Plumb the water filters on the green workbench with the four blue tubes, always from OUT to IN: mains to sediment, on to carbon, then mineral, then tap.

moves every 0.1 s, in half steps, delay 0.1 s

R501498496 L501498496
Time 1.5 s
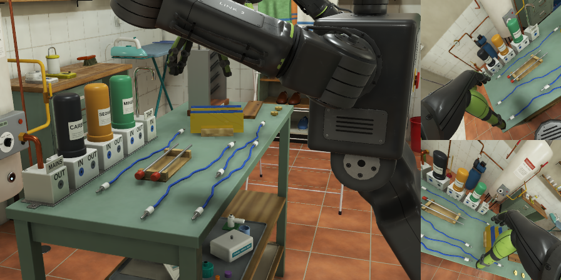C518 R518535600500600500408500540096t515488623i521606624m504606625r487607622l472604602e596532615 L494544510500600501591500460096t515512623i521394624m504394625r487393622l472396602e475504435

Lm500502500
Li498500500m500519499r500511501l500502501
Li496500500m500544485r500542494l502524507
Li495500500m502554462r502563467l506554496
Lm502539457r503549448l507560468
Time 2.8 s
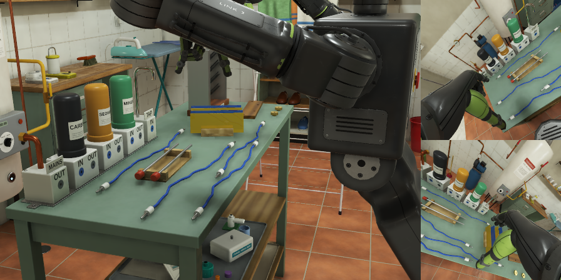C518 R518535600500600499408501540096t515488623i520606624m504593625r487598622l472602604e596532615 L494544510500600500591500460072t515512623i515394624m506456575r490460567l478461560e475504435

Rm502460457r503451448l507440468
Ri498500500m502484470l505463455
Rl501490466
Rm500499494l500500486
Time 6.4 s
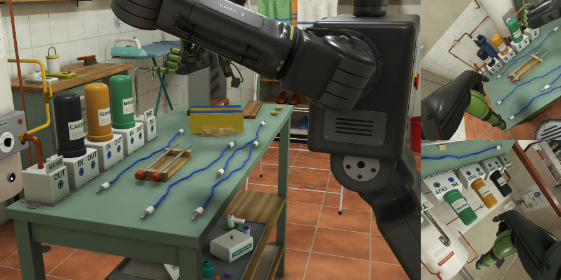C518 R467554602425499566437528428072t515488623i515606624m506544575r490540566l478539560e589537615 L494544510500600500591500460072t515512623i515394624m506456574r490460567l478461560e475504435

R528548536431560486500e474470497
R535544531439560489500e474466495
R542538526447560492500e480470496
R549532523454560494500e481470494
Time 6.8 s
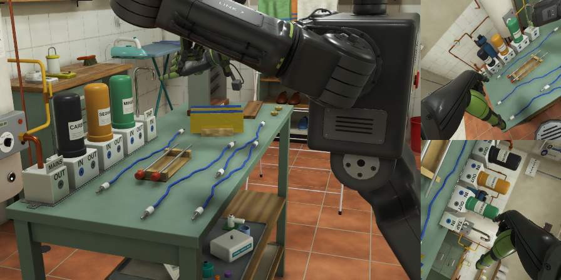C518 R474565610456538581413506450072t515488623i515606624m506544575r490540566l478539560e584530614 L494544510500600501591500460072t515512623i515394624m506456574r490460567l478461560e475503436

R549522519462558495500e483466495
R552518517470554497500e485470493
R550512515476552498500e485472493
R548508513482548499500e487476494
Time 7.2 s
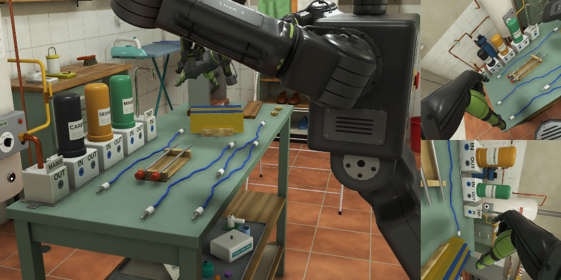C518 R488573616497565576400500496072t515488623i515606624m506544575r490540566l478539560e581523613 L494544510500600500591500460072t515512623i515394624m506456574r490460567l478461560e475504435

R545504512486544499500e489478494
R539502507490538500500e489480494
R535498506494532501500e493482495
R530496505496526501500e493484495
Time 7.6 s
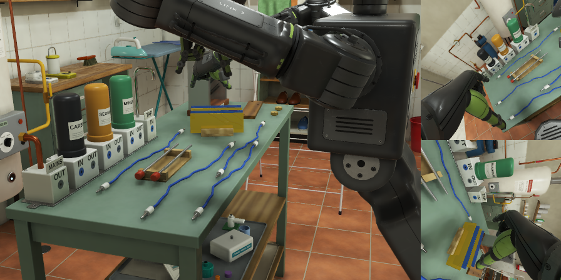C518 R498574618519572567404500527072t515488623i515606624m506544575r490540566l478539560e580519612 L494544510500600500591500460072t515512623i515394624m506456574r490460567l478461560e475504435

R522496502496520501500e494490497
R514496501498514500500e492492497
R508496499
R505496497500502500500
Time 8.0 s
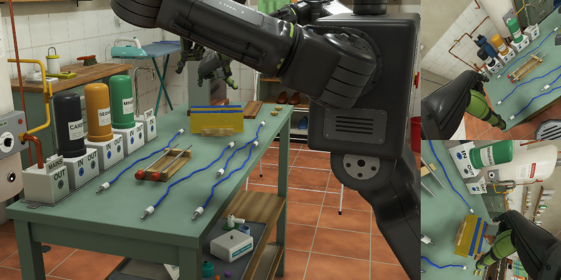C518 R503574619527573562408500540072t515488623i515606624m506544575r490540566l478539560e579516612 L494544510500600500591500460072t515512623i515394624m506456574r490460567l478461560e475504435

hold
R500498498
hold
B500498502
B501489509
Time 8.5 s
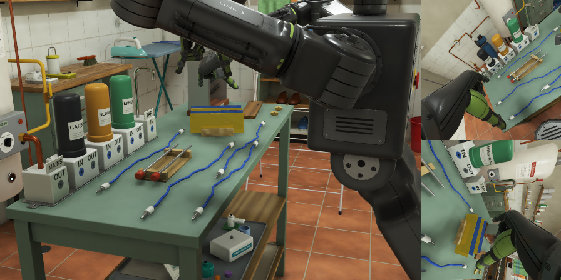C518 R503574619528574562409500541072t515488623i515606624m506544575r490540566l478539560e579516611 L494544510500600501591500460072t515512623i515394624m506456574r490460567l478461560e475504435

B503475520
B504465529
B504462530
B503469524
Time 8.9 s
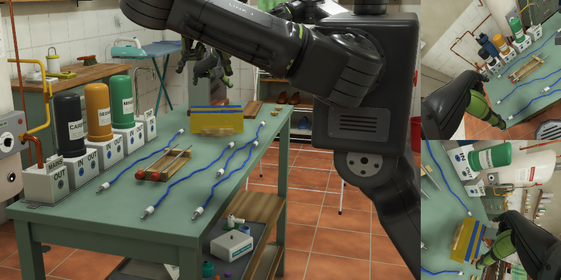C518 R498573622524573564406500535072t515488623i515606624m506544575r490540566l478539560e575516620 L495544513500600501594500465072t515512623i515394624m506456574r490460567l478461560e481504439

B502482514
hold
hold
hold
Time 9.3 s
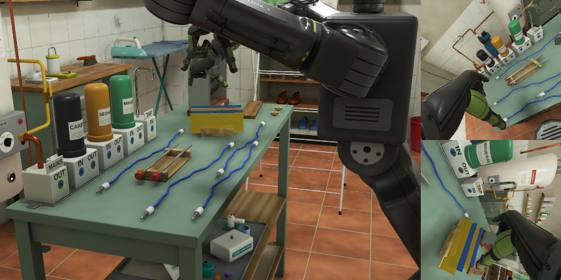C518 R495574630521574564405500531072t515488623i515606624m506544575r490540566l478539560e570516628 L497544520500600500595500469072t515512623i515394624m506456574r490460567l478461560e486504442

hold
hold
hold
hold
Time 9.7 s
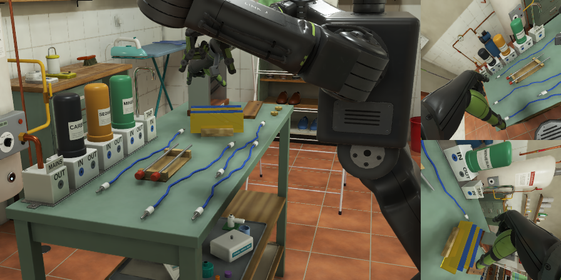C518 R494574627521573565405500531072t515488623i515606624m506544575r490540566l478539560e571516628 L496544518500600501595500469072t515512623i515394624m506456574r490460567l478461560e485504442

hold
hold
R501498496t500501500i500499500 L499502496500500500500t500499500i500501500
R498504502t500512502i500489502 L491520503493500503500t500488502i500511502e505488507
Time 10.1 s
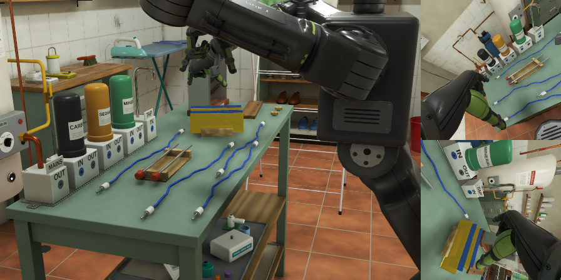C518 R494574628521573564405500531072t515488623i515606624m506544575r490540566l478539560e571516628 L496544518500600501595500469072t515512623i515394624m506456574r490460567l478461560e485504442

R495512505498498502500t500512501i500487501 L477540506487500504500t500488501i500513501e504488513
R487516506496496501500t500514501i500485501 L455558510483500505500t500486501i500515501e494512523
R480520509496496501500t500511500i500488500 L437572513481500507500t500489500i500512500e485532528
R478522510496496501500t500512500i500488500 L427578511481500507500t500488500i500512500e484538530
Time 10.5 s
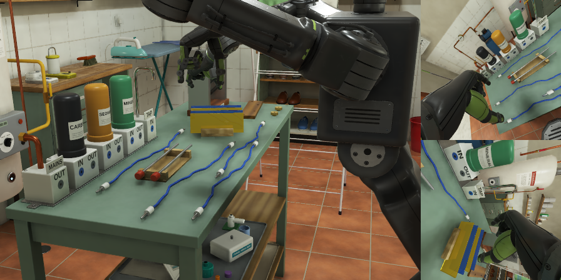C518 R493576629520575563405500530051t515501625i515591625m506544575r490540566l478539560e570517628 L490553520497600492595500469051t515499625i515409625m506456574r490460567l478461560e485503445

R478520510496496501500t500512500i500489500 L425576511481500507500t500488500i500511500e484540530
R478518508t500511500i500488500 L425576513482500507500t500489500i500512500e488538534
R478520508498498502500t500509500i500495500 L426574513482500507500t500491500i500505500
R478520508495496503500t500508500i500495500 L425574513482500507500t500492500i500505500
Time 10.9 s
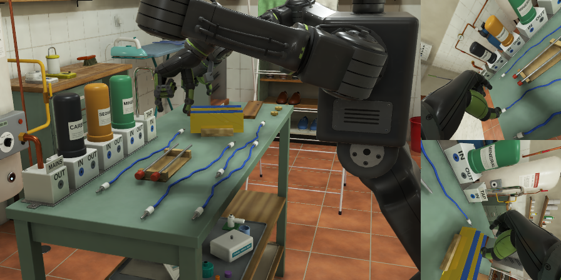C518 R487582632518577562404501527029t515515625i515576626m506544574r490540566l478539560e568519628 L473570523493597477595499469029t515485625i515424626m506456574r490460567l478461560e482512452

R478520510496496501500t500502499i500494499l501500499 L425574513482500507500t500498499i500506499r500499499l501500499
R478518510496496501500t501514496i502480495m500500497r500500497l501500498 L425574513482500509500t501486496i502520495m500500497r500500498l501500498
R476520508t500506499i500494499m500500499r500500499l500500499 L422574514482502509500t500494499i500506499m500500499r500500499l500500499
R478520508498496502500t501516497i501489497m500500498r500500498l500500498 L424574515482502507500t501484497i501511497m500500498r500500498l500500498
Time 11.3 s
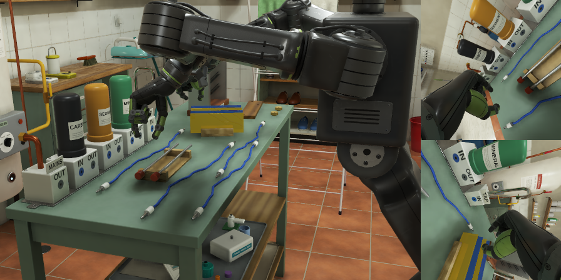C518 R482586634516578560403501525019t515522624i516569625m506544574r490540566l479539560e565521627 L458584525490593464595499470019t515478624i516431625m506456574r490460566l479461559e481521462

R478520510496496501500t499494502i498510503m500500502r500500502l500500501 L425576513482500507500t499506502i498490503m500500502r500500501l500500501
R478518510495496503500 L425578513482500509500
R480520509495496503500 L428574513482500509500
R484516507 L447560513484500507500
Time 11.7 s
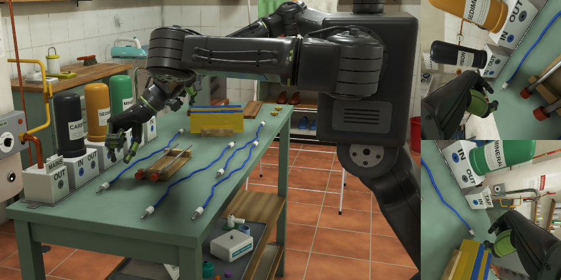C518 R476592637514581557403501522013t515527624i515567625m506544574r490540566l479539559e562524627 L439603528484585450595499470013t515473624i515433625m506456574r490460566l479461559e482534474

R491510503498498502500 L468542508489502506500e522556545
L486522501493502503500e515538521
R502498498500500500500
hold
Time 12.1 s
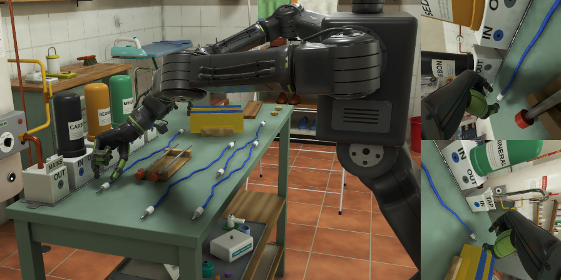C518 R474595638512582556402500521018t515523624i515570626m506544574r490540566l479539560e561525626 L430613530482579441595499469018t515477624i515430626m506456574r490460566l479461560e487545483

hold
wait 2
R501496496
hold
hold
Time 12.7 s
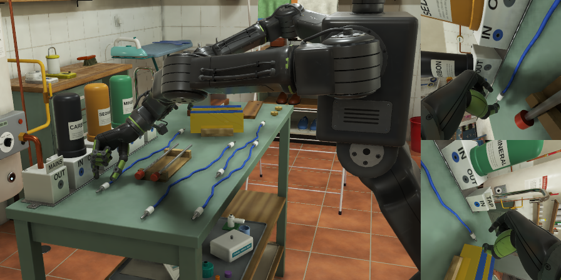C518 R474595638512582556402500521018t515523624i515570626m506544574r490540566l479539560e561525626 L430614530481579441595500469018t515477624i515430626m506456574r490460566l479461560e487545483

hold
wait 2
R503494496 L503496494
hold
L503496496
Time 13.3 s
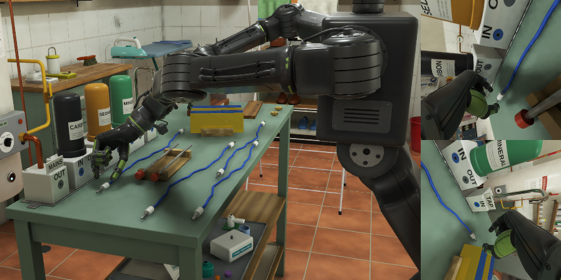C518 R474595638512582556402500521018t515523624i515570626m506544574r490540566l479539560e561525626 L430613530481579441595500469018t515477624i515430626m506456574r490460566l479461560e487545483

hold
hold
L502512500t500494500i500507500e506520509
L502526502502498502500e511538508
Re498496500 L502528500t500494500i500507500e511540508
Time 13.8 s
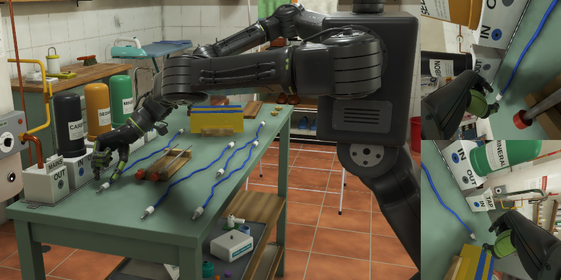C518 R474595638512582556402500521018t515523624i515570626m506544574r490540566l479539560e561525626 L431615530481579442595500469014t515474625i515434626m506456574r490460566l479461560e487546483

L501520496t500495500i501507500e509528506
L501508496t500496500i501507500
L503504496t500495500i501507500
Lt500499500i500504499
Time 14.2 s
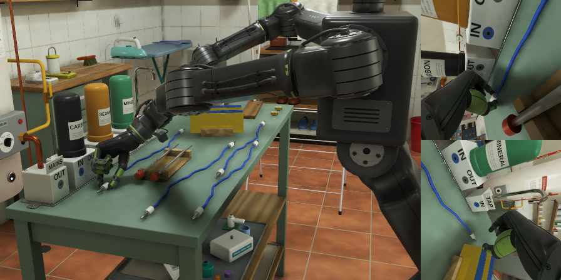C518 R474595638512582556402500521018t515523624i515570626m506544574r490540566l479539560e561524626 L430619530481579442595501470005t515468625i516441627m506456574r490460566l479461560e488552484

Lt501492497i502510496m500500499r500500499l500500499
Lt502485495i503517493m500500497r500500497l500500497
Lt503479493i504521491l501500497
Lm500500497r500500497
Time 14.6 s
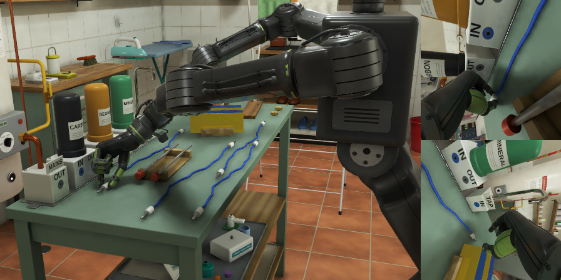C518 R474595638512582556402500521018t515523624i515570626m506544574r490540566l479539560e561524626 L430619530481579442595501470002t515467624i516443626m506456572r490460564l479461558e489552484

Li504521491m500500497r500500497l501499498
Lm500500497r500500497l500500498
Lm500500497r500500497l500500498
Lm500500497r500500497l500500498
hold
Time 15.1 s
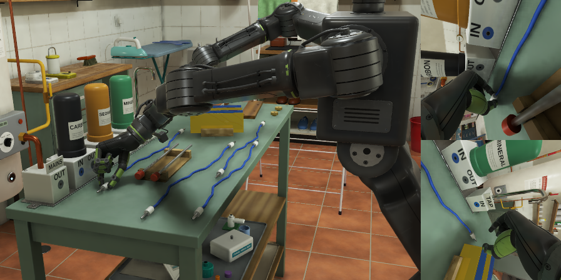C518 R474595638512582556402500521018t515523624i515570626m506544574r490540566l479539560e561524626 L430619530481579442595501470002t515466624i516443626m506456569r491460561l479460555e489552484

R502498498 L503498496498500500500m500500497r500499498l500499498
R500504498 L503490494494504501500
R498512500 L502480490491508503500t502484494i503518493m500500497e495500493
R489528502 L500470480491514504500t502489497i502512496r499499499l500499499e484496467
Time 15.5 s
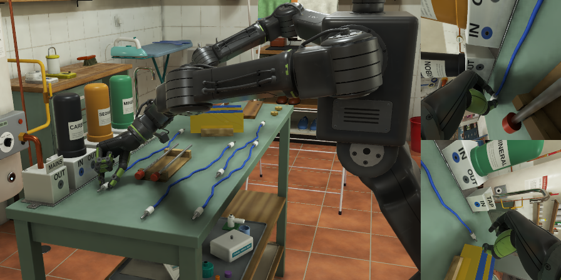C518 R474596638512582556402500521018t515523624i515570626m506544574r490540566l479539560e561525626 L431618530479577440595500468002t515467624i516443626m506456565r491460558l479459552e489551484

R483544505 L500470467491518504500t502491498i502510497m500499498
R479554506 L497478459498522502500r499499499l500499499
R476554508 L498488457502524498500t501491497r500499499
R483542505 L500494465502520498500t501489496i502511496r500498499
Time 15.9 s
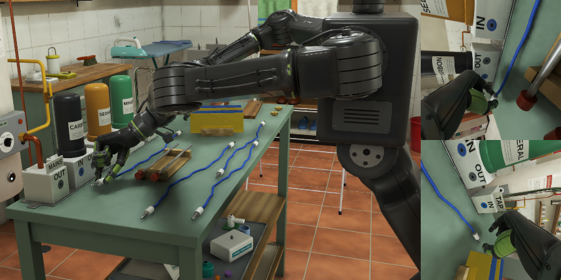C518 R469607640512582556402501521018t515523624i515570626m506544574r490540566l479539560e556530624 L429613523469574441589501454003t515467625i516443626m506455563r490459556l478458551e483549473

R491526503 L502496480500512500500t501490497i501510497
R498510502 L501496492498506500500t501491497
Re489500494 L503496496
hold
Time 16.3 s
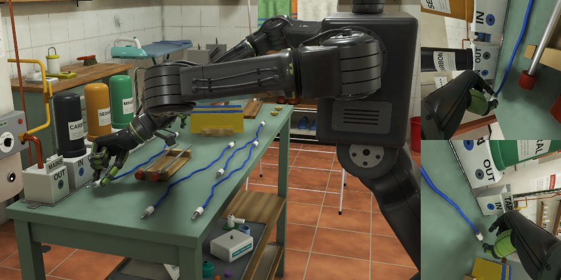C518 R467612641512582556402500521018t515523624i515570626m506544574r490540566l479539560e552534623 L429613520464574443585500447003t515467624i516443626m506455563r490457556l478458551e481547464

hold
hold
hold
hold
R501520496500506500500t500506500i500493500
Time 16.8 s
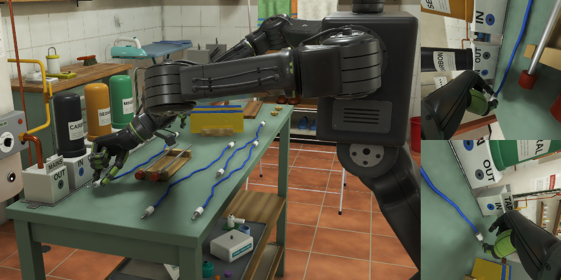C518 R467612641512582556402500521018t515523624i515570626m506544574r490540566l479539560e552533622 L429613520464574443585500447003t515467624i516443626m506455563r490457556l478458551e481546464

R497540493502512500500
R497536493502510500500t500506500i500493500
R498520498t500505500i501493500
R502508498500502500500t500504500i501493500
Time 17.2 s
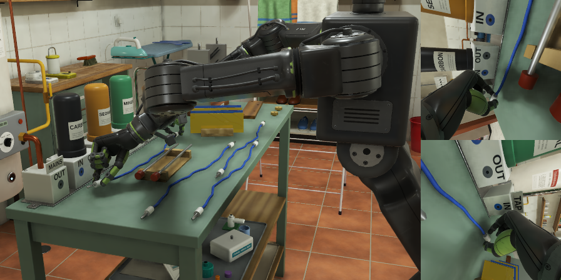C518 R466618640515582556404500526009t515529624i515563626m506544574r490540566l479539560e548538620 L429613520464574443585500447003t515467624i516443626m506455563r490457556l478458551e481546464

Rt500505500i501492500
Rt500505500i500495499
Rt501505498i502492497r500500499
Rt502512496i503485494m500500497r500500497l500500498
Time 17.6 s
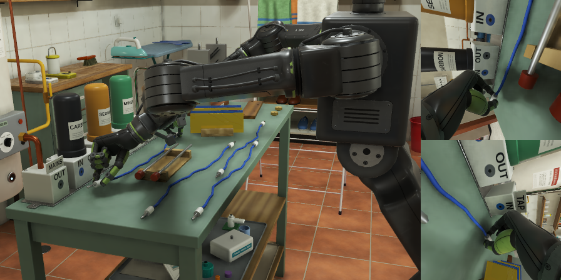C518 R467620640516582556404500527004t514532625i515558627m506544574r490540566l479539560e547538620 L429612520464574443585500447003t515467624i516443626m506455563r490457556l478458551e481546464

Rt503518493i504479491l501500497
Rt502520493i503478491m500500497r500500497
Rt502520493i503478491m500500497r500500497l501501497
Rm500500497r500500497
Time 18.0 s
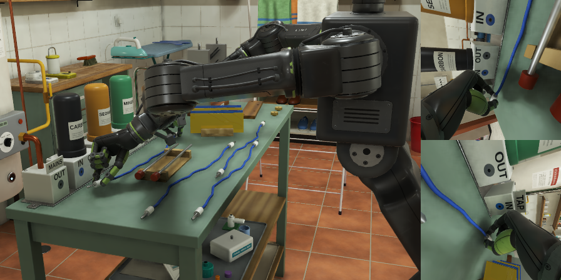C518 R466619641516581556404499528001t515534624i520557626m506544571r490540563l479539557e548538620 L429612520464574443585500447003t515467624i516443626m506455563r490457556l478458551e481546464

R503506496t506520493m500500497r500500497l500500498
Rt507517494i503482493m500500497r500500497l500500498
Rt506516495i503485494m500500497l500500498
Rt505518494i503483493m500500497r500501497l500501498
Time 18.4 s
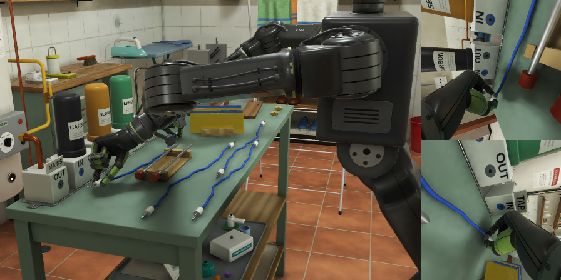C518 R466620640516582556404500527002t514533624i516556626m506544568r491540560l479540554e547538619 L429613520464574443585500447003t515467624i516443626m506455563r490457556l478458551e481546464

R503498496t504521492i502480491m500500497l500501498 L500496498
R503486496507496497500 L500486498495504503500
R502472490513490496500m500501498r499501499l500501499 L503472496491508506500
R502452480521482496500t505520493i495479490e507486505 L505458495486516510500
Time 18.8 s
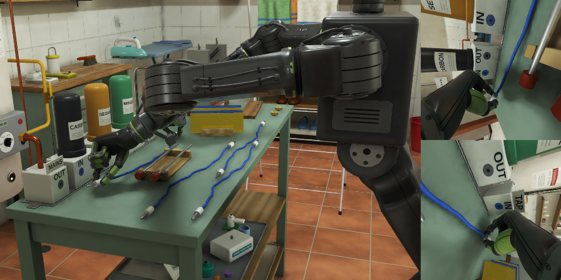C518 R467619641516581556404500527001t515533624i523555626m506544564r491541557l479541552e548538620 L429612520464574443585500447003t515467624i516443626m506455563r490457556l478458551e481546464

R501434470525474494500t507513496i492484493r499501499e512480510 L508446491484522511500
R502428456525472496500t509511497i494486494r500502499e511472506 L512440488483524513500
R502424442525470498500t507510497i499489496e508464503 L513438482483526513500
R501420429520468500500t502511497i501492497 L514432480486528512500
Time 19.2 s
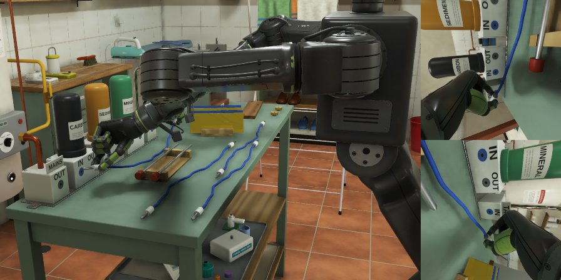C518 R466606635507569572400500510003t517532624i516556626m506545563r490542556l478542551e550533622 L430601519449563441575500434003t515467624i516443626m506455563r490457556l478458551e480539461

R500422423514466499500t499513496i502490496 L514434478488528508500e498450455
R499422418510466500500t498515495i502487495 L514436478493528507500e501446447
R499428414508466501500t499516495i503484494 L516440477495530505500
R500434409506464501500t500518494i503482493 L515444474497530504500t500491498i502511496
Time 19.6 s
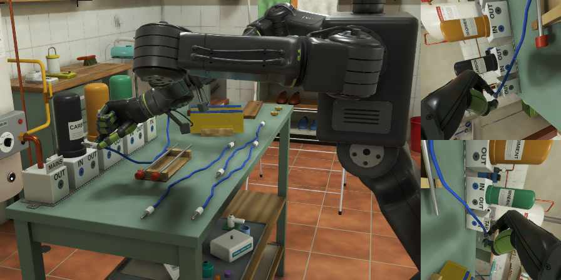C518 R465589619488560579401501484003t518533624i516557626m506545563r490543556l478542551e553524622 L432586515432553449559499419003t515467624i516443626m506455563r490457556l478458551e479527450

R501440407504464501500t500512496i502488496e503464494 L515448474498530502500
R499446404502464500500t499510497i501490497 L515454472500532500500
R499454402500462500500 L515462472500532498500
R499468404500462500500 L515472472500532498500t501488497
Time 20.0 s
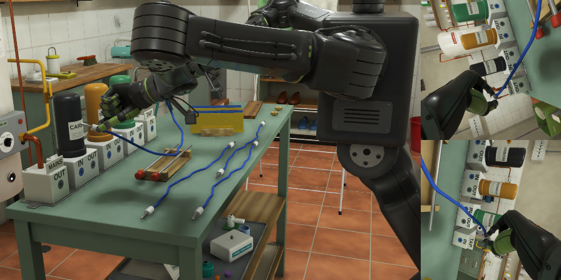C518 R464576599466557575409501458003t518533624i516557626m506545563r490543556l478542551e554517621 L435575511421551466538499408004t514468624i516444626m506455563r490457556l478458551e482520434

R499480406498462500500i502489496 L515482474500532498500t501489497i501509497e527488428
R498490408498462498500t500509497 L515492474500534498500e531492430
R498494412498462500500 L515496474503534496500t502490497
R499500418498462500500e482494487 L514500476503532496500
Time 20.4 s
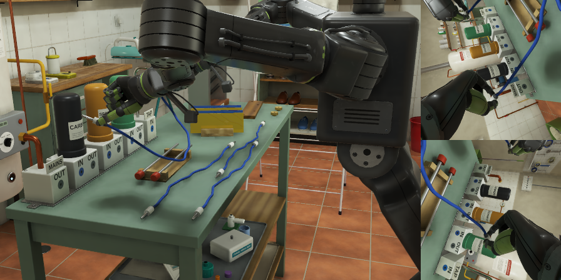C518 R462571578446558561425502433003t516533624i516557626m506545563r490543556l478542551e552514619 L438571506415552487514498401003t514468624i516443626m506455563r490457556l478458551e488517417

R498506422498462500500t501511497 L512506478501532496500t502489497i502511496
R493518436498462498500 L503518482501534494500t502490497i502510496
R487536451497462495500 L494536487501532494500
R474558475495464493500t501513496i502488496 L480558496500530490500i501510497
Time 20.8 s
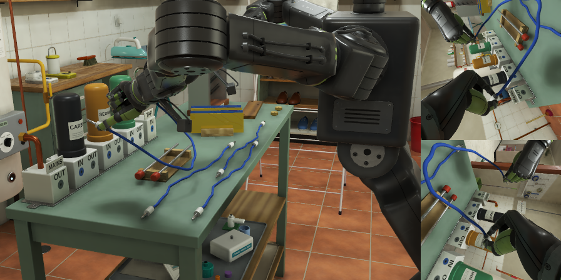C518 R460574560432559543448502415003t516532624i516557626m506545563r490543556l478542551e548514617 L440573502417554509488499401003t515468624i516443626m506455563r490457556l478458551e494518405

R466576496492468488500t501515496i502486496 L469578504499528486500
R459588511491480484500t501517495i502484494 L459586513497518481500
R454592516490492478500t501518494i503482493 L456590516494508477500
R452594516489498470500t501516495i503484494 L454590518491502472500i502511496
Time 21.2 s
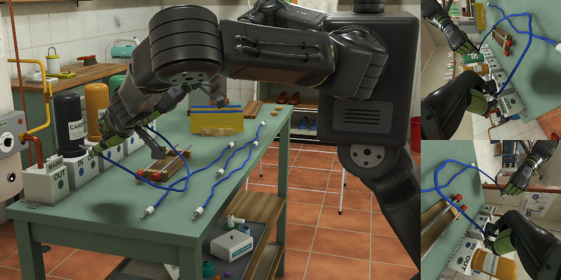C518 R453590557430567525468501405003t516533624i516557626m506545563r490543556l478542551e542520614 L433589502426563524470500405003t515467624i516443626m506455563r490457556l478458551e490521410

R453586514490500468500t501518494i503482493 L454584516489500470500
R461560511490500476500t502520493i504480492 L461560513492500474500t501488496i502513495
R472536509493500482500i504479491e458506442 L472536509495500483500t502485495i503515494e483512570
R489514506t502517494i501482492 L489514504496498491500t502487496i502512495e490514535
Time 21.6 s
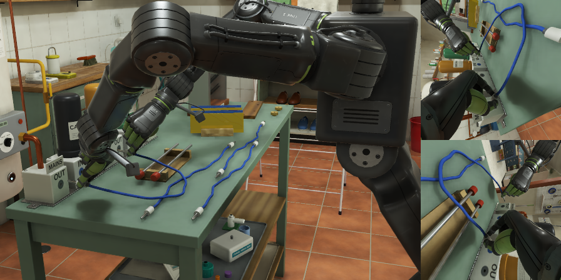C518 R443609560446582518469501405002t515533624i518556626m506545563r490543556l478542551e528518598 L424608506441578520468501405003t515468624i516443626m506455563r490457556l478458551e482521432

Rt504511497i496487495 L502502502t501490498i501509497e496508513
Rt505509497i499490496 Le499502504
R504498501
Lt501491497
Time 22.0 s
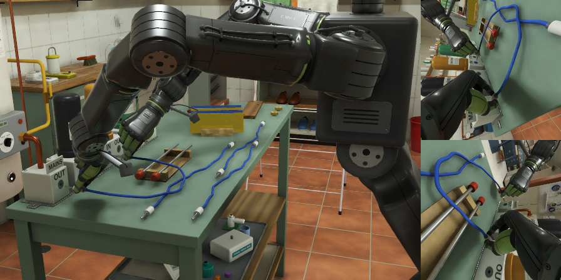C518 R441611560449584517469500405003t515533624i516557626m506545563r490543556l478542551e526519595 L422611507444581518469500405003t515467624i516443626m506455563r490457556l478458551e481522436

Ri501491497
hold
hold
hold
